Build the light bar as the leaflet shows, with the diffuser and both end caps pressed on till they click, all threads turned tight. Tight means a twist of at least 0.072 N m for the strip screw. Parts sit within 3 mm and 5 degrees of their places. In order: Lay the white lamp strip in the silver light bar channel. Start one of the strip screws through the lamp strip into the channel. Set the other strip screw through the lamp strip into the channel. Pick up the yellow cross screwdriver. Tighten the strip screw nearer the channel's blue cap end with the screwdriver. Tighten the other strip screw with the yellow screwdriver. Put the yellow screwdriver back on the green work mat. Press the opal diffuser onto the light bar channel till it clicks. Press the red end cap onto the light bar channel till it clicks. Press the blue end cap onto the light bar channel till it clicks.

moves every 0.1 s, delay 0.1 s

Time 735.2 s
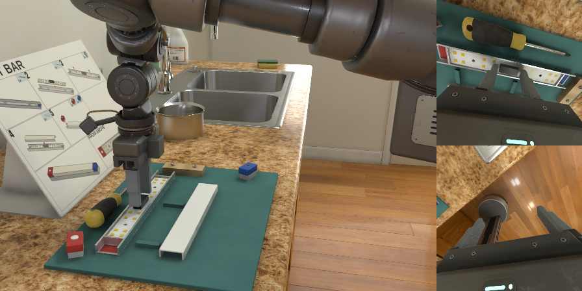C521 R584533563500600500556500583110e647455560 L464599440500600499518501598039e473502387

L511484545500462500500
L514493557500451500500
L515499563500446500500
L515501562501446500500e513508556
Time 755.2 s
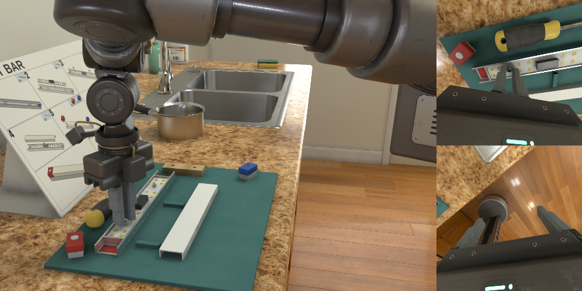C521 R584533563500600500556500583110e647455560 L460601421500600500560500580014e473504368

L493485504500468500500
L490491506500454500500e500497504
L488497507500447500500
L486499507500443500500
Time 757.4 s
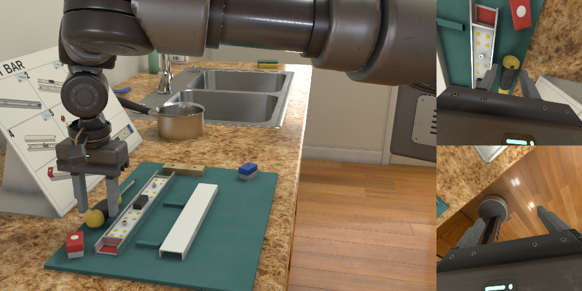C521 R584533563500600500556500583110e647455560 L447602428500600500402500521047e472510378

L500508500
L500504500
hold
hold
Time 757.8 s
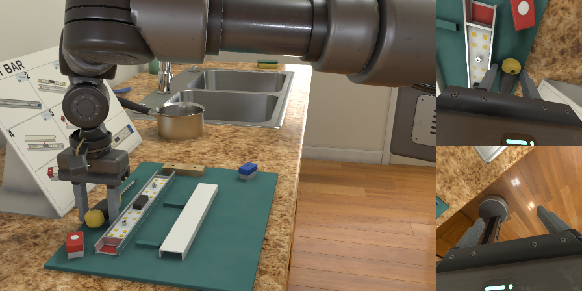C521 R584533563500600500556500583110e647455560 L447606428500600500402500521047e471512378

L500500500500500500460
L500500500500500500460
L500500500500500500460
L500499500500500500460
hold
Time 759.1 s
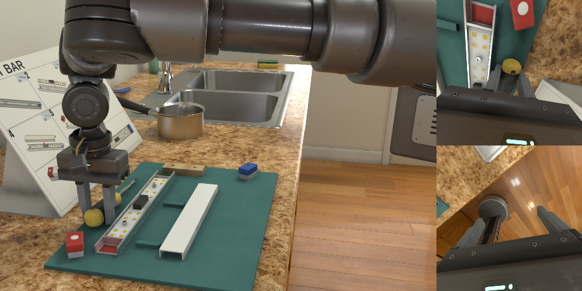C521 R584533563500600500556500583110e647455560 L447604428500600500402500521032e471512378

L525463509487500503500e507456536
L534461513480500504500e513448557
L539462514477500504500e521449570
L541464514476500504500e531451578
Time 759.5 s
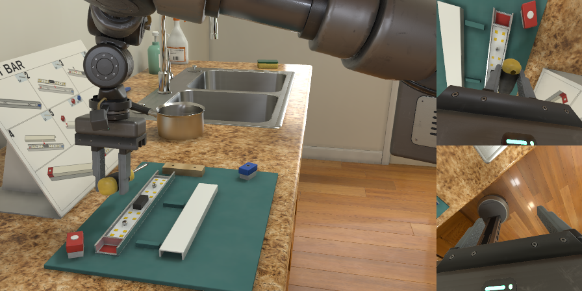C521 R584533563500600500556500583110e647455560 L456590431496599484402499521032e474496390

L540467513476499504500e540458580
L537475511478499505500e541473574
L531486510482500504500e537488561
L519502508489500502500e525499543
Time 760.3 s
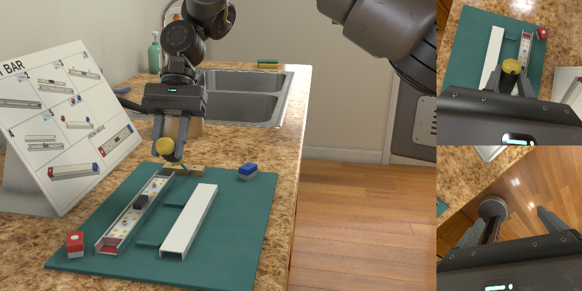C521 R584533563500600500556500583110e647455560 L477580440488582444402500521032e495481433

L504489514507500498500
L505481521512500498500
L506478528516500498500
L506478534519499497500
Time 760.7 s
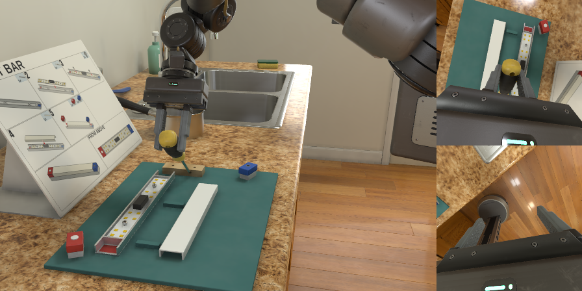C521 R584533563500600500556500583110e647455560 L478577445490586451402501522032e496478431

L506479538520499496500
L508483541520500495500
L509485543520500496500
L509491541519500496500
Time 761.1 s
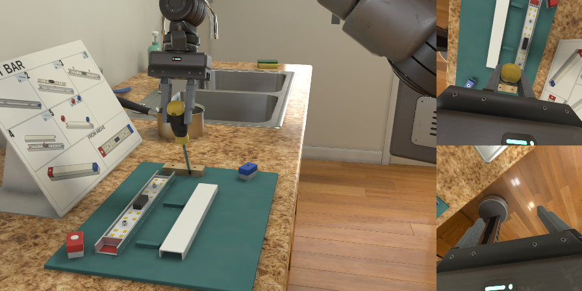C521 R584533563500600500556500583110e647455560 L481568459494596473402500521032e495472423

L508496538518500496500
L506501530514500496500
L503504520510500498500
L502505512507501499500
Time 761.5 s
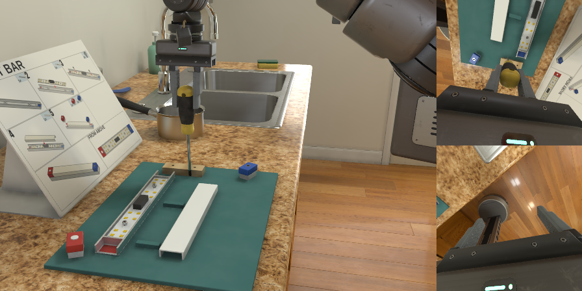C521 R584533563500600500556500583110e647455560 L484566474499600494402500520032e492473420

hold
L501504503504500499500
hold
hold
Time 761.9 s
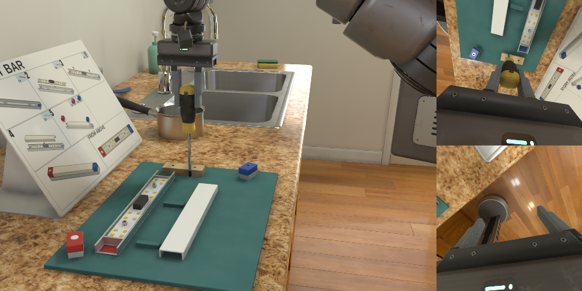C521 R584533563500600500556500583110e647455560 L485566476499600498402500521031e491474419

L500491502
L499479501503498499500
L492472493502486499500
L484476481500471500500
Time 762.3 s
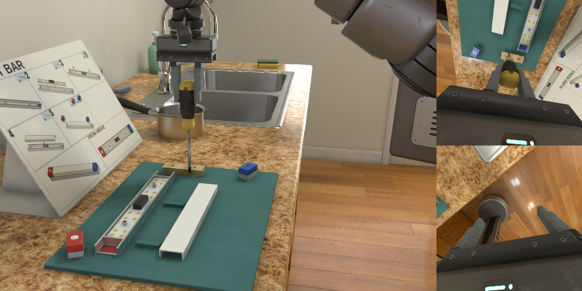C521 R584533563500600500556500583110e647455560 L484562477500600499402500520031e492472418

L477486471499457500500e493497477
L472496466498449499500e489503475
L471502466498449499500
L474505471498454499500
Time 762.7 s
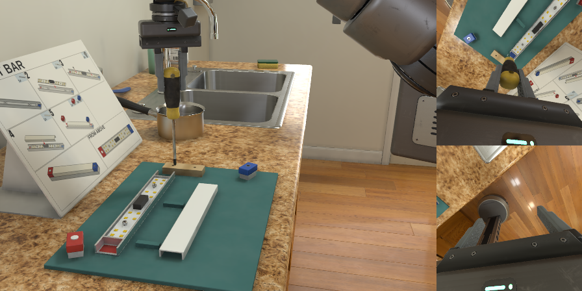C521 R584533563500600500556500583110e647455560 L476556466501600499406501465031e488471408

L483509480499467499500
L492511490499482500500
L498507496
hold
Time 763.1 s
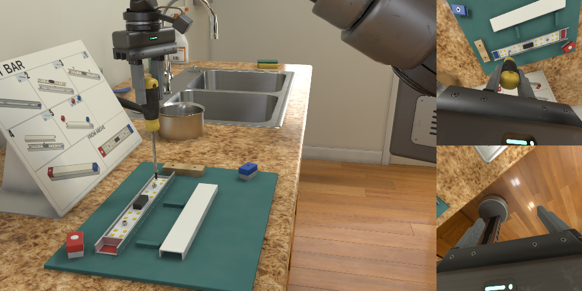C521 R584533563500600500556500583110e647455560 L468559458503600499434501425031e484476401

hold
L500500500
hold
L500500500501508500500
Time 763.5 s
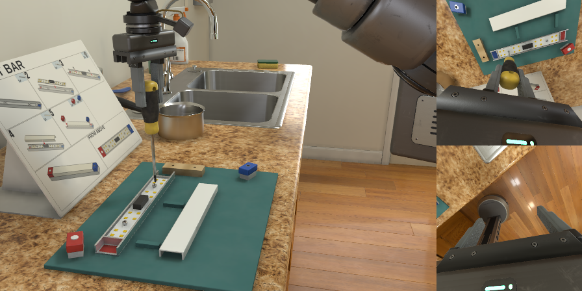C521 R584533563500600500556500583110e647455560 L468560457503600498435500424031e483477401

L500501501501523501500e503495499
L500502501501535501500
L501502500501539501500
L500503500500531501500
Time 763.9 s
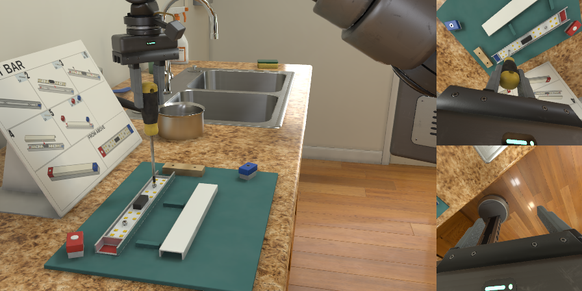C521 R584533563500600500556500583110e647455560 L468561458501600499412500452031e484475401

L500505500500515500500
L500506500500516500500e501498502
L500504500500534500500e504493502
L500502500500550500500e502497501
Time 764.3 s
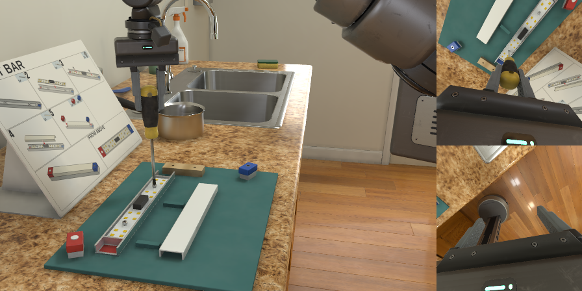C521 R584533563500600500556500583110e647455560 L468562458501600499401500484031e485475401

L500502500500555500500
L500502500500556500500e500500499
L500502499500557500500e499501499
L500502499500557500500
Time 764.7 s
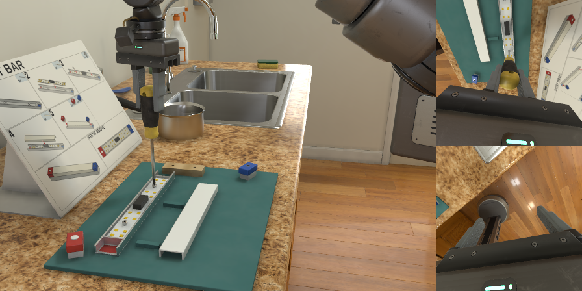C521 R584533563500600500556500583110e647455560 L468562458500600499419500559031e486473401

L500502499500556500500e498502497
L500502500500556501500
L500502500500556500500e497504497
L500502499500557500500
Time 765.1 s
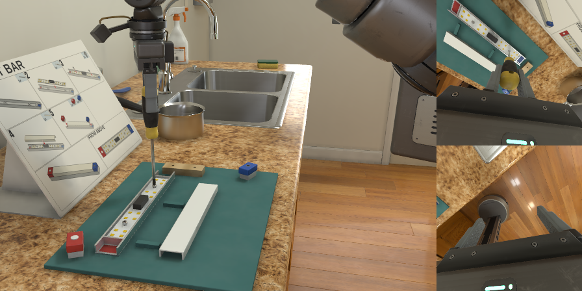C521 R584533563500600500556500583110e647455560 L468562458499600500487500599031e485473401

L500502499500557500500e497504496
L500502499500557500500
L500502499500557500500e499502498
L500502499500557500500e498503497
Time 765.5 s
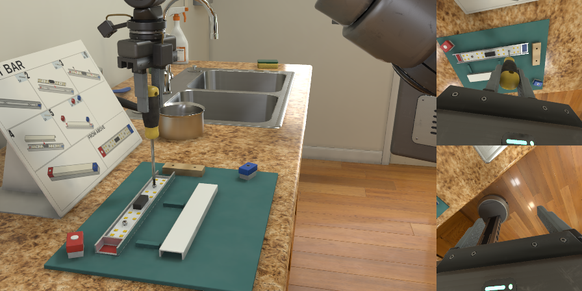C521 R584533563500600500556500583110e647455560 L468562458499600501564500577031e485473400

L499502499500556500500
L499502500500557500500e499501499
L500502500500557500500
L500502500500557500500e499501500
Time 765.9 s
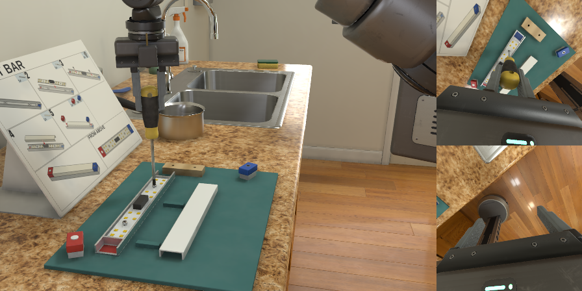C521 R584533563500600500556500583110e647455560 L468562457500600501600500506031e485474399

L499502500500556500500e498503499
L499502500500556500500
L499502500500556500500e499502500
L500502500500557500500
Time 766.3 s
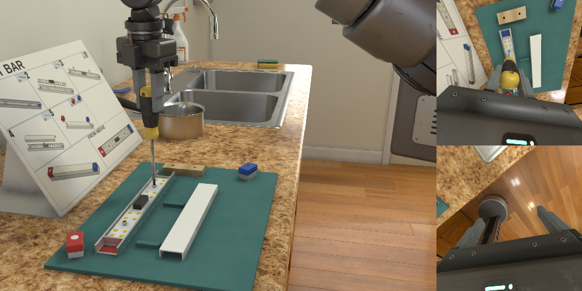C521 R584533563500600500556500583110e647455560 L468562457501600501573500432031e485473399

L500502500500557500500
L500500500500543500500
L500496500
L500494500500490500500
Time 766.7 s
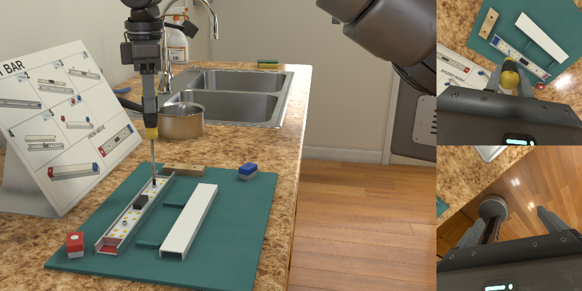C521 R584533563500600500556500583110e647455560 L468562457501600500514500401031e486472400

L500495500500463500500
L500498499500446500500
L500499499500442500500
L501500500500441500500e496506496
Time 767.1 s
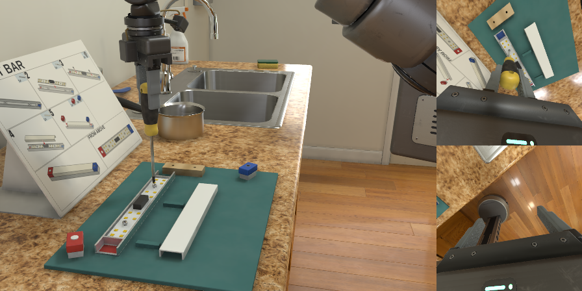C521 R584533563500600500556500583110e647455560 L468561457501600501564500423031e485473399

L501500500500441500500
L501499500500441500500
L500499500501441500500e497506498
L500500500501441500500e501498500
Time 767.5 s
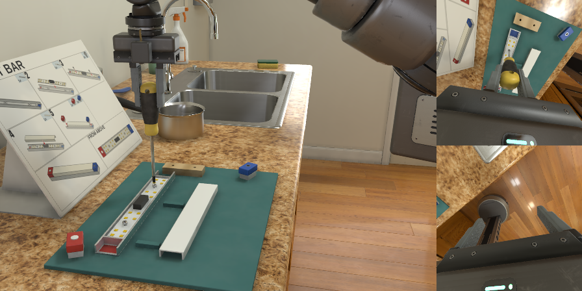C521 R584533563500600500556500583110e647455560 L468561457500600501600500497031e483477398

L501499500500441500500
L501499501500441500500e502497503
L500500501500441500500
L500499501500441500500e502498502
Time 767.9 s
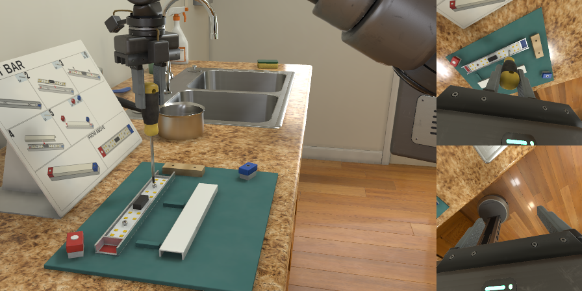C521 R584533563500600500556500583110e647455560 L468561457499600501568500574031e483476398

L500499500500441499500e502497502
L500498499500440500500e501498502
L500499499500440500500e501498502
L500500500500441500500
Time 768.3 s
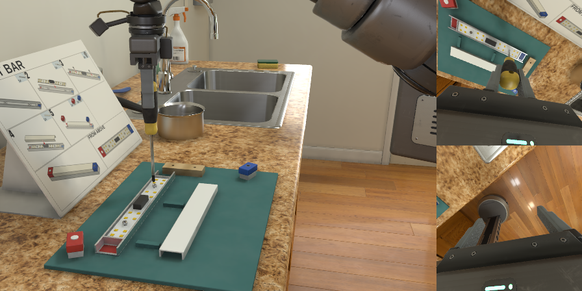C521 R584533563500600500556500583110e647455560 L468560458499600500488500599031e483476399

L500500501500441500500e502498503
L500500500500441500500
L500498500500441500500e502497501
L500499499500441500500e501498501
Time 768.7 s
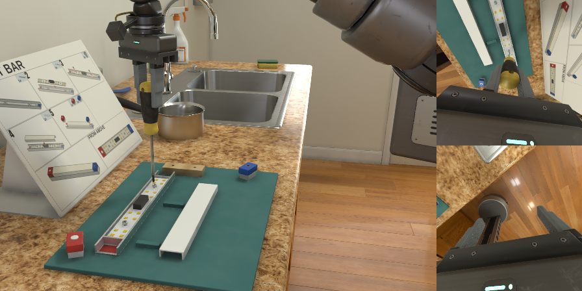C521 R584533563500600500556500583110e647455560 L468560458499600499418500557031e484476400

L499499499500441500500e501499501
L500500500500454499500e501498500
L500500500500476499500
L500499500500493500500
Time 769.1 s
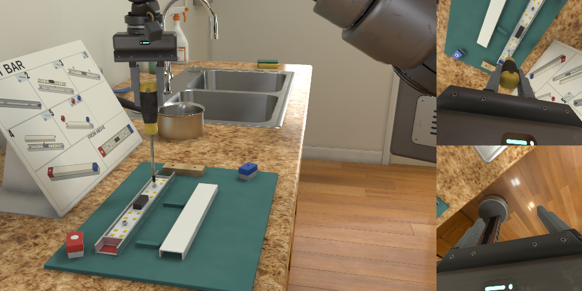C521 R584533563500600500556500583110e647455560 L468560458501600499401501488031e484475400

hold
hold
L501505500500498500500
L501510500500499500500
L500509500500518500500
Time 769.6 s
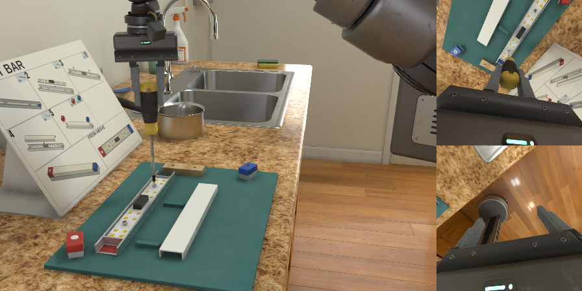C521 R584533563500600500556500583110e647455560 L468561458501600499401500484031e484475401

L500503500500541500500e504494501
L500502500500553500500
L501502500500557500500
L500502500500557500500e501498500
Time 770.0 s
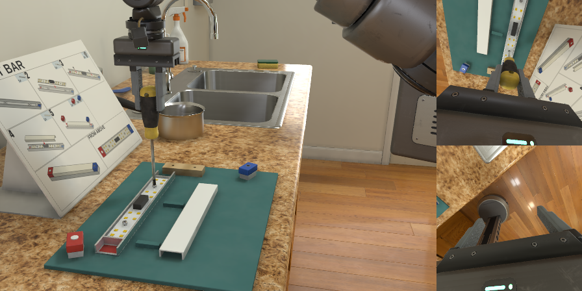C521 R584533563500600500556500583110e647455560 L468562458500600499405500530031e485474401

L500502500500556500500
L500502499500556500500e498502498
L500502499500557500500
L500502499500556500500e498503497
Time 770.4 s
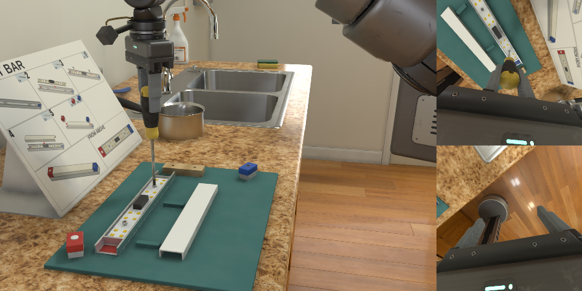C521 R584533563500600500556500583110e647455560 L468562458499600499456500590031e485473401

L500502499500557500500
L500502499500556500500e498503497
L500502499500557500500
L500502500500557500500
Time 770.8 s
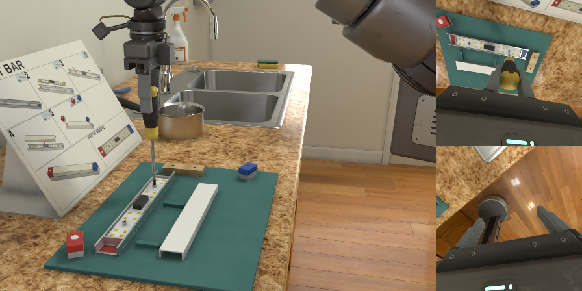C521 R584533563500600500556500583110e647455560 L468562458499600501534500594031e485473400

L500502500500556500500e498503498
L500502500500556500500
L499502499500557500500e497504497
L499502499500557500500
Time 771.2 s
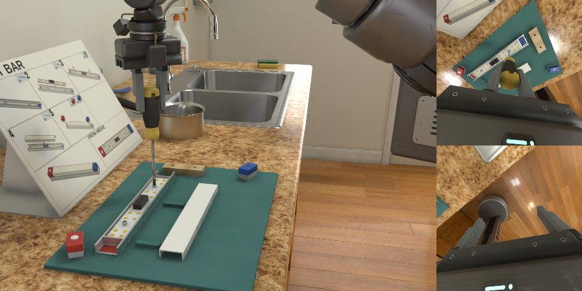C521 R584533563500600500556500583110e647455560 L468563457499600501591500541031e485473399

L500502499500557500500e499501500
L500502500500556500500e498504499
L500502500500556500500
L499502500500557500500e499503501
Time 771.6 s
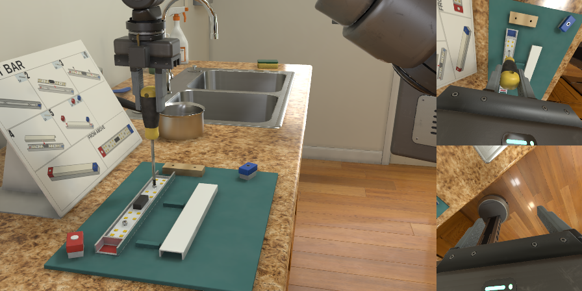C521 R584533563500600500556500583110e647455560 L468563457500600501593501463031e485474399

L499502500500557500500
L499502500500557500500
L500501500500552500500
L500498500500531500500
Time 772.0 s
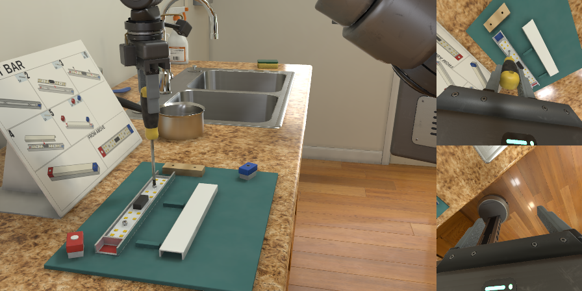C521 R584533563500600500556500583110e647455560 L468563457501600501537501407031e485473400

L500495500500506500500
L500494500500476500500
L500496500500453500500
L500499499500443499500
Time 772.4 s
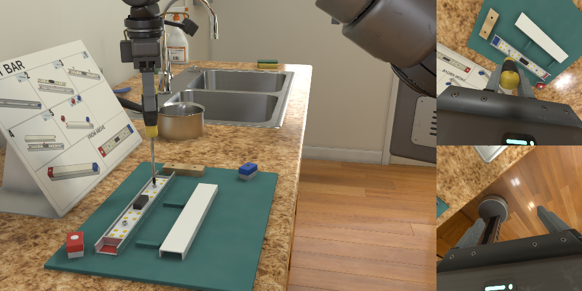C521 R584533563500600500556500583110e647455560 L468561457501600501524500403031e486472400

L500500499500441499500
L501500500500441500500e496505498
L501499500500441500500
L501498500500441500500
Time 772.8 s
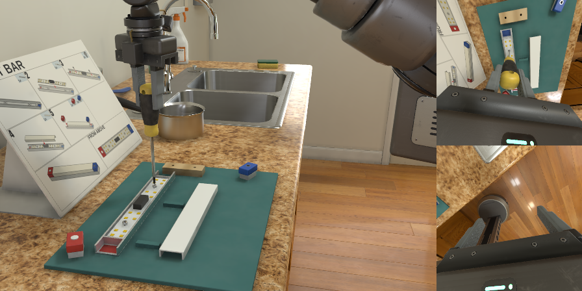C521 R584533563500600500556500583110e647455560 L468561457501600501588500453031e484476398

L501499500500441500500e499502500
L500500501500441500500e502497502
L500499501500441500500e502498502
L500499500500441500500e502498502
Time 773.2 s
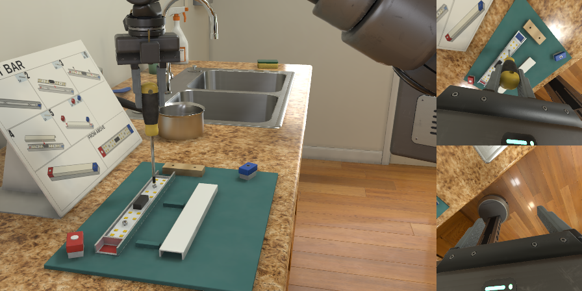C521 R584533563500600500556500583110e647455560 L468561457500600501593500536031e483476398

L501499500500441500500
L501499500500440500500e501498503
L500500500500440500500e501499503
L500499500500441500500e501498503
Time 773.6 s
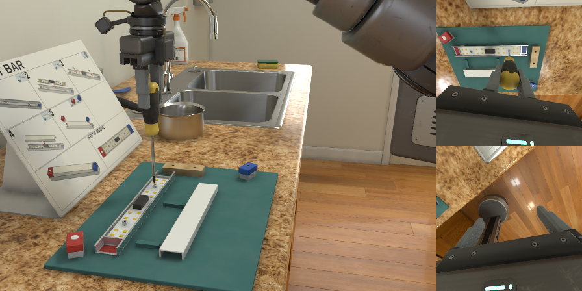C521 R584533563500600500556500583110e647455560 L468561458499600500534500594031e483476399

L500500500500441500500e501499503
L500499500500440500500e500500502
L500499500500441499500e501499502
L499499500500441499500
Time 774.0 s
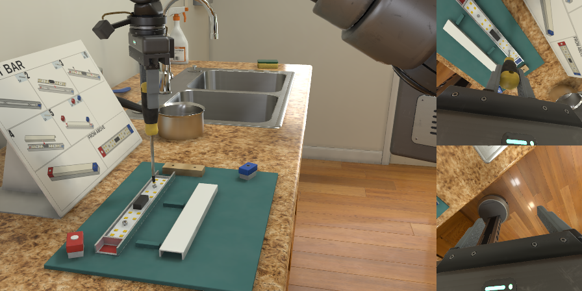C521 R584533563500600500556500583110e647455560 L468560458499600499451500587031e484476400

L499499500500441500500e502498501
L500500500500441500500e501499500
L500499500500445500500e500499500
L500499500500464500500
